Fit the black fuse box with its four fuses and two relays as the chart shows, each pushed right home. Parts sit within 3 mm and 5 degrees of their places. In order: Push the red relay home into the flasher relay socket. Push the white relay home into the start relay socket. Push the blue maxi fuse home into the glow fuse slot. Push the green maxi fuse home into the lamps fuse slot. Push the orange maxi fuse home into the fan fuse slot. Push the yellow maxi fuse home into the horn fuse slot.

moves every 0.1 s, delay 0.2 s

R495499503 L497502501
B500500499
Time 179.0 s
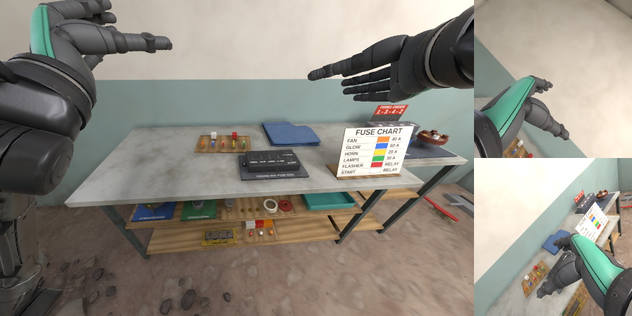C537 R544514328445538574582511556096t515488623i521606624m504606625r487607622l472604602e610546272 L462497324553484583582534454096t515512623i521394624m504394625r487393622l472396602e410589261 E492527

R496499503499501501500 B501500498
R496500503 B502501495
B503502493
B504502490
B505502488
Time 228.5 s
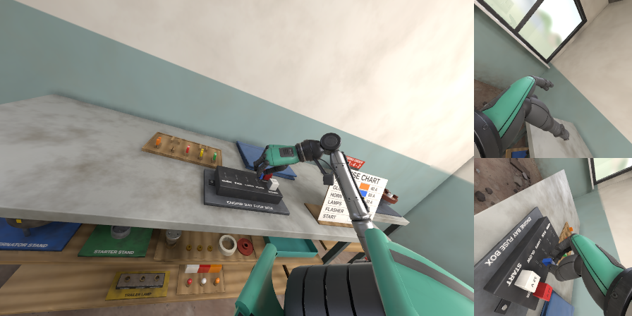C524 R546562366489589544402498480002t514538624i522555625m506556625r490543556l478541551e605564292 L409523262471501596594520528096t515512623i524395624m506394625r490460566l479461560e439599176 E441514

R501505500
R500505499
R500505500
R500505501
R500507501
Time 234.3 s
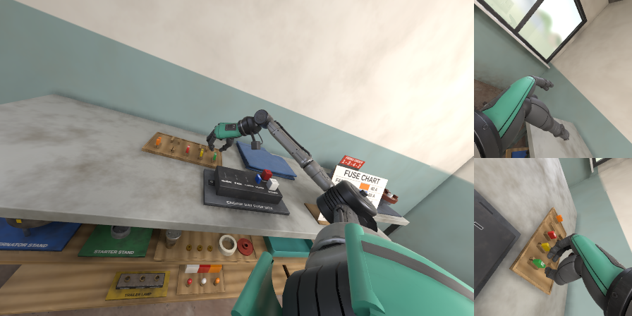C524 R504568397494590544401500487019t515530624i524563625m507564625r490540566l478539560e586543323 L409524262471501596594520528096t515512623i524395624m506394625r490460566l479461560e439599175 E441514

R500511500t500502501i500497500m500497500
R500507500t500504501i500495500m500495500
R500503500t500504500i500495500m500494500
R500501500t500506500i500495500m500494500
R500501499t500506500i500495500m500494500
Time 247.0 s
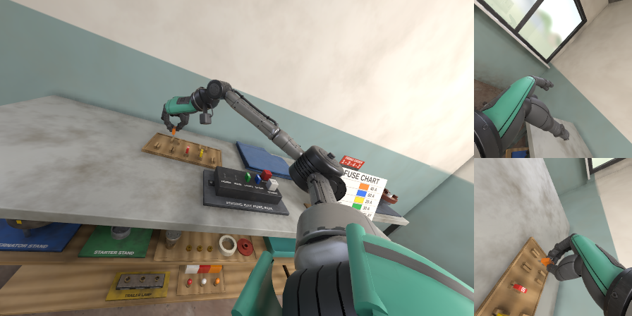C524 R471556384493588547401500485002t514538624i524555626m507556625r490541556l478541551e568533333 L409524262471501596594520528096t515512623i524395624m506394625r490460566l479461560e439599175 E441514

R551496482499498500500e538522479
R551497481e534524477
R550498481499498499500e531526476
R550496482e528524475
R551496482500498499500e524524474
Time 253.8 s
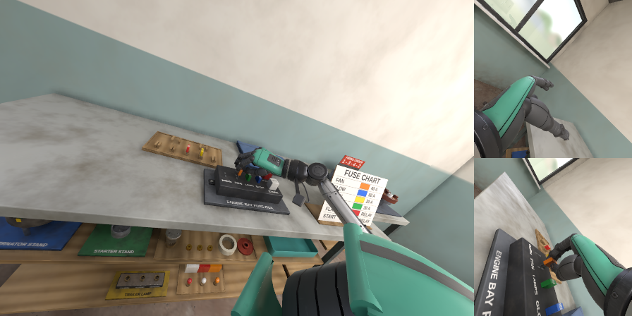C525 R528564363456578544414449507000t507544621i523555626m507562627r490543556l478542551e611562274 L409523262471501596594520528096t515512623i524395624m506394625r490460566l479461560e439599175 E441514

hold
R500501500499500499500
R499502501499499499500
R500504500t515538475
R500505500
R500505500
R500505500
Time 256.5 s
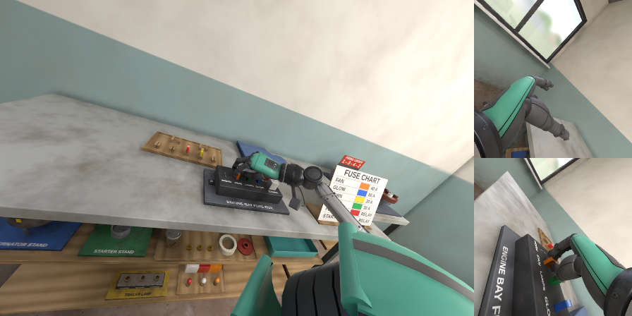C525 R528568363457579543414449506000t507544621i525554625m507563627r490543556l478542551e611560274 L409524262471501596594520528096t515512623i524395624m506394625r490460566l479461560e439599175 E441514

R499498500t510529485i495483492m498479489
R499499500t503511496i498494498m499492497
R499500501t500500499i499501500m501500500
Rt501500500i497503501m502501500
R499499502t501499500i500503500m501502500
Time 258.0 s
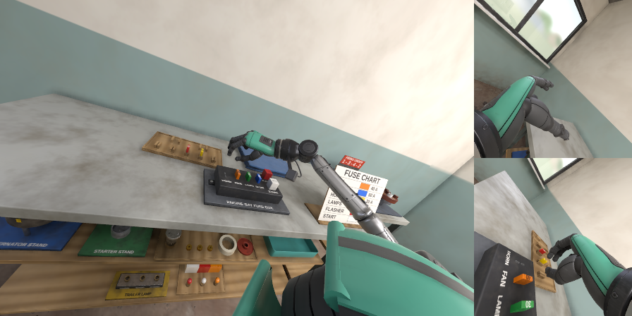C525 R515555374463583542409458502018t515531624i524563625m506564625r490541562l478540556e607546298 L409524262471501596594520528096t515512623i524395624m506394625r490460566l479461560e439599175 E441514

R463509530503495485500r500500502
R466514528503495485500r500500502l501500501
R470517525503495485500r500500502
R475517520503496485500l500499501
R483514514502497488500
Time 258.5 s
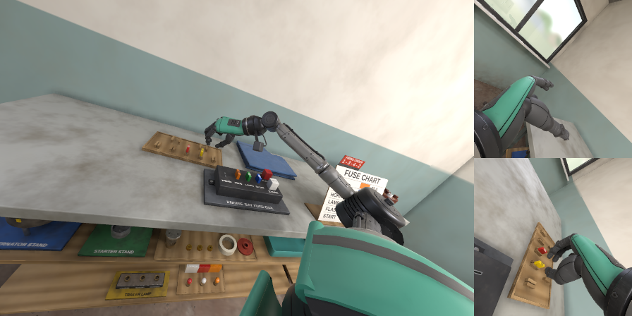C525 R497561389483589542402484492018t515531624i524563625m506563625r490541565l479540559e588538322 L409524262471501596594520528096t515512623i524395624m506394625r490460566l479461560e439599175 E441514

R490509508502498492500
hold
R500500501
R501499500500500500500
R500500500
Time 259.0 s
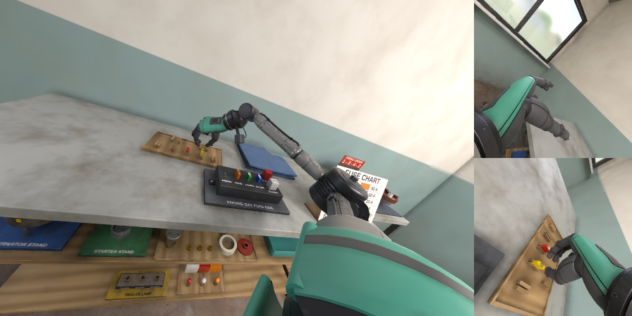C525 R490566395494590544401500488018t515531624i524563625m506563625r490541566l478539560e580538327 L409524262471501596594520528096t515512623i524395624m506394625r490460566l479461560e439599175 E441514

hold
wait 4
R501500500
hold
hold
R500499500
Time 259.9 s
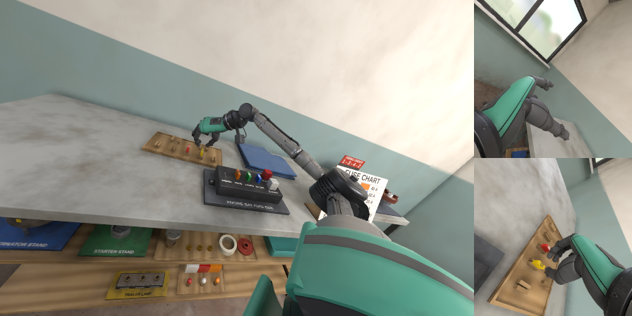C525 R490566395494590544401500488018t515531624i524563625m506563625r490541566l478539560e580538327 L409524262471501596594520528096t515512623i524395624m506394625r490460566l479461560e439599175 E441514

hold
R500500500
R500502501
R501506502
R500511502500499500500
R500515501
R500515500
R501512500t500502500i500497500m500497500
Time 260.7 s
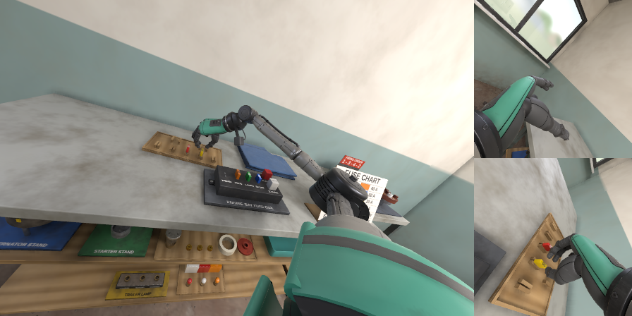C525 R490570396494590543401500487018t515531624i524563625m506563625r490541566l478539560e580538327 L409524262471501596594520528096t515512623i524395624m506394625r490460566l479461560e439599175 E441514

R500507500t500504500i500495500m500495500
R500503500i500495500m500495500
R500502499t500504500i500494500m500495500
Rt500504500i500494500m500495500
Rt500504500i500494500m500495500
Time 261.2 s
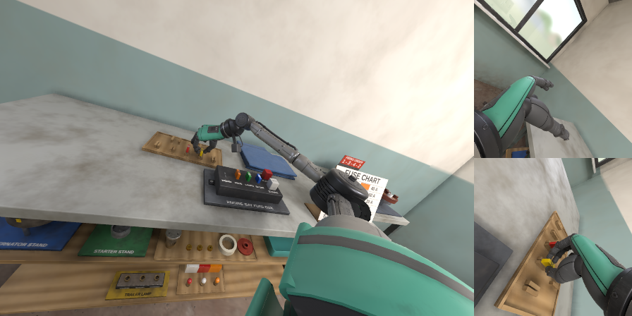C525 R491574396494590544401500487010t515534624i524559626m506558625r490541566l478539560e580538327 L409524262471501596594520528096t515512623i524395624m506394625r490460566l479461560e439599175 E441514

R500500500t501501499i499498499m500499499
Rt502518493i498492496m499493496r500500499l501500498
Rt505535483i496484492m499486491r500500497
R500499500t507544474i495479489m499480488l501501497
R500494500t507542475i495479489r500500497
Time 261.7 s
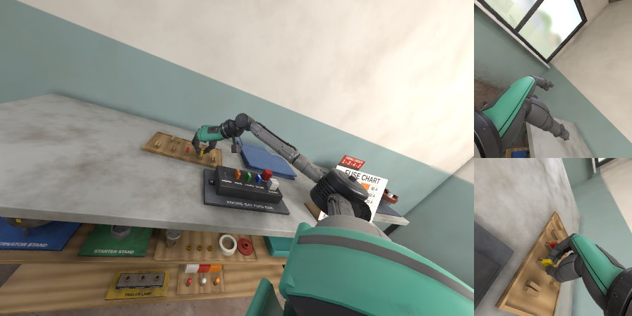C525 R490575396494590543401500487004t515536624i524555625m506555625r490541565l479539559e580538327 L409524262471501596594520528096t515512623i524395624m506394625r490460566l479461560e439599175 E441514

R500487500i494478489m498479487r500500497l501500497
R501477499l500500498
R502468497r500500497l500500498
R508464489r500500497l500500498
R515467480
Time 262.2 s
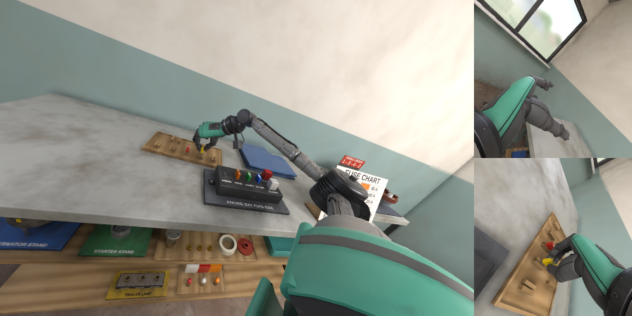C525 R491568396494590543401500487002t515538623i524555625m506555625r490541561l479539555e580537327 L409524262471501596594520528096t515512623i524395624m506394625r490460566l479461560e439599175 E441514

R523476471500498500500r500501497l500501498e523503486
R528485464500497500500e529507479
R531491460500497500500
R531494459499497499500i494477488r499501499l500501499
R531495460499496499500
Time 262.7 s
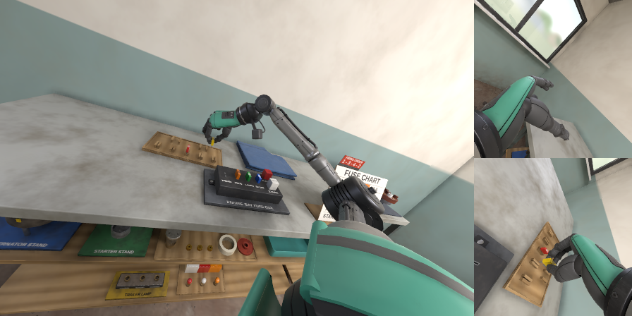C525 R501555382493589544401500484002t515538623i524555625m506555625r491541557l479540552e592539318 L409524262471501596594520528096t515512623i524395624m506394625r490460566l479461560e439599175 E441514

R529498462499496500500
R523510470e521511471
R515521480
R507522490
R502515497
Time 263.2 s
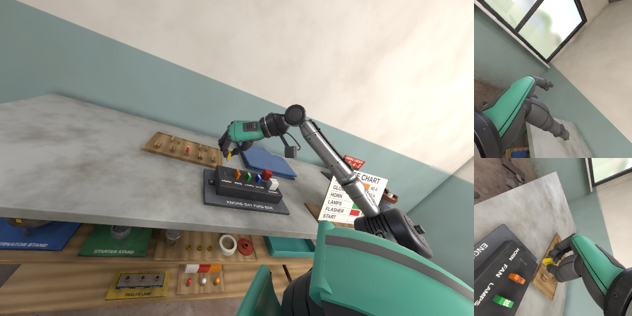C525 R515556363491589544402500479002t514538623i524555625m506555625r490542556l478541551e604544303 L409524262471501596594520528096t515512623i524395624m506394625r490460566l479461560e439599175 E441514

R501508499
hold
hold
hold
hold
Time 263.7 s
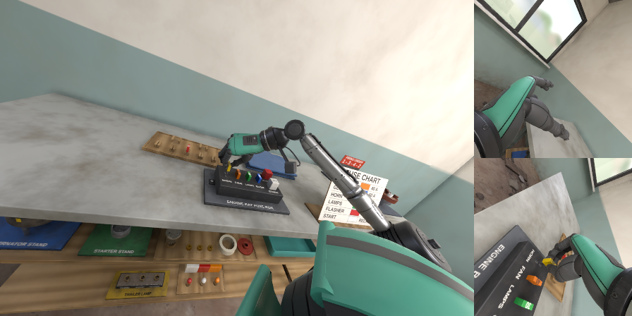C525 R516561361491590543402500479002t514538623i524555625m506555625r490542556l478541551e606544300 L409523262471501596594520528096t515512623i524395624m506394625r490460566l479461560e439599175 E441514

R501501500499500502500
R503502501497499507500
R503504501497499508500
R502505500
R501504499
hold
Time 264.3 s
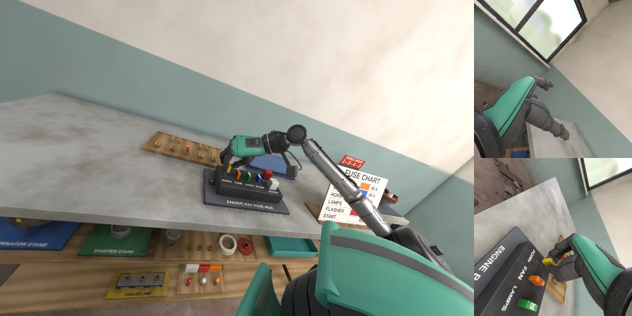C525 R517563361483590540403491479002t514538623i524555625m506555625r490542556l478541551e607546297 L409523262471501596594520528096t515512623i524395624m506394625r490460566l479461560e439599175 E441514

R500501500
R500504500
R500505500
R500505500
R500506500
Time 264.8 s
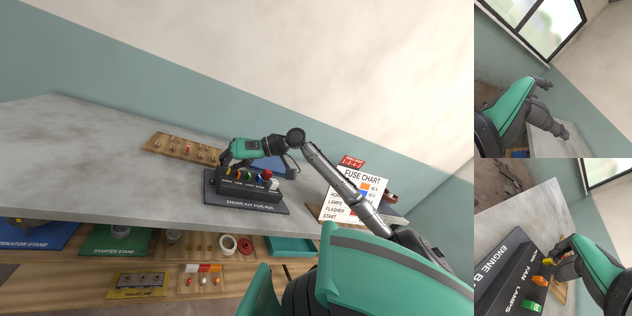C525 R517565361483590540403491479002t514538623i524555625m506555625r490542556l478541551e607546297 L409523262471501596594520528096t515512623i524395624m506394625r490460566l479461560e439599175 E441514

R500507501
R500508501
R500509501
R500510501
R500511501
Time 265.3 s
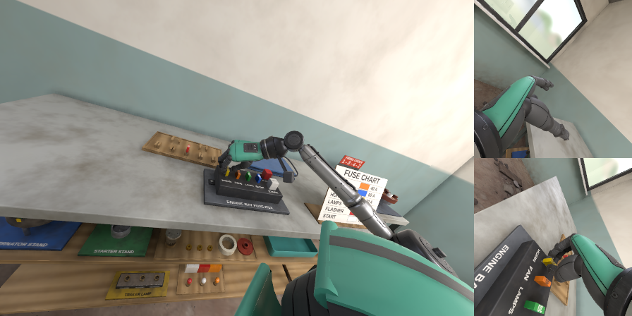C524 R517567362483590541403491479002t514538623i524555625m506555625r490542556l478541551e607546297 L409524262471501596594520528096t515512623i524395624m506394625r490460566l479461560e439599176 E441514

R500511501
R500514502
R500516502
R499518503
R499502503500500500500 L499501503
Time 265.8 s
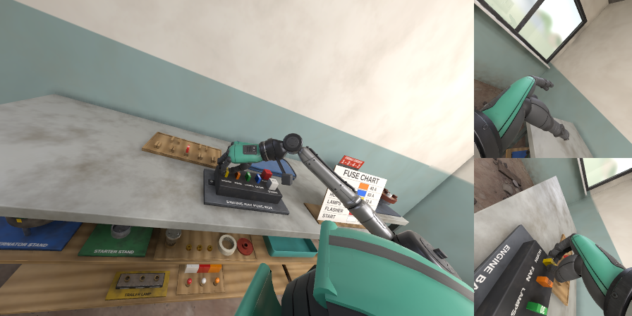C524 R517568362482589541403490479002t514537623i523554625m506555625r490542556l478541551e608547297 L409524262471501596594520528096t515512623i524395624m506394625r490460566l479461560e439599176 E441514

R500502502499500499500
hold
hold
hold
hold
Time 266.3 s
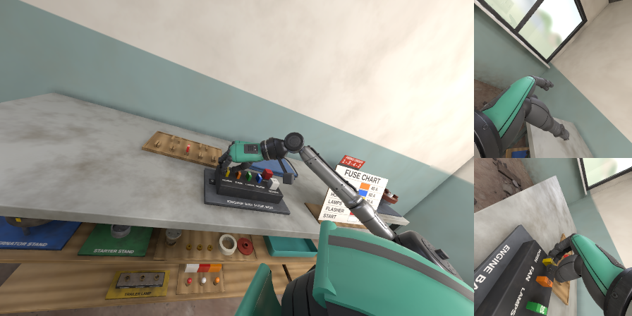C525 R517567362482590541403490479002t514537623i524554625m506555625r490542556l478541551e608546296 L409523262471501596594520528096t515512623i524395624m506394625r490460566l479461560e439599175 E441514

hold
R499501500499499499500
R500500500
R500498500
R500496499
hold
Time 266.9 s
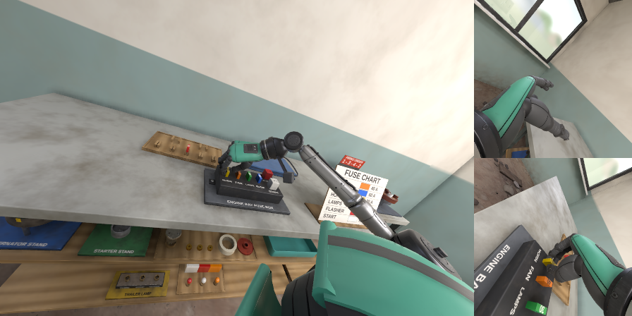C525 R517567361483590540403491479002t514537623i524555625m506555625r490542556l478541551e608546296 L409524262471501596594520528096t515512623i524395624m506394625r490460566l479461560e439599175 E441514

R499496499
hold
R500496499
Rt504533484i496483492m499484491r500501499
R500499499501501501500t501512496i499494498m500494498r500501500
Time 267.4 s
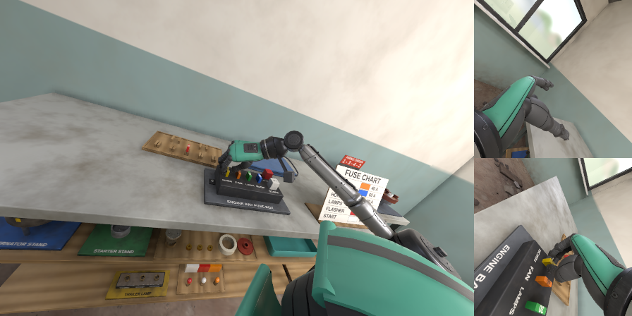C525 R517567361483590540403491479002t515537623i524555625m506555625r490542556l478541551e608546296 L409523262471501596594520528096t515512623i524395624m506394625r490460566l479461560e439599175 E441514

R500501499t500499500i500501500m499500500r500499500
Rt500499500i500501500m499501500r500499500
Rt500499499i499502499m499502499
R500495500t500499499i500502499m500502499
R500488499t500496500i500506500m500505500r500500502l500499501
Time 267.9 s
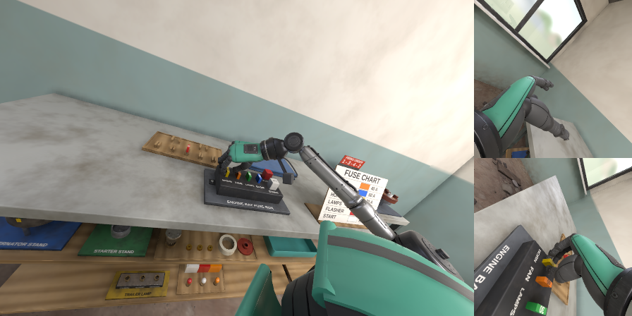C525 R517567362483590541403490479007t515534624i524556625m506557625r490542556l478541551e608546296 L409524262471501596594520528096t515512623i524395624m506394625r490460566l479461560e439599175 E441514

R501477498r500499504l500499504
R503468497t500496501i500505501m500505501l500499503
R508463491t500492501i500508500m500509500r500499506l501499506
R514463484t500488500i500513500m500513500l501499504
R519464478t500485500i500515500m500515500r500500504l501499504e503504493
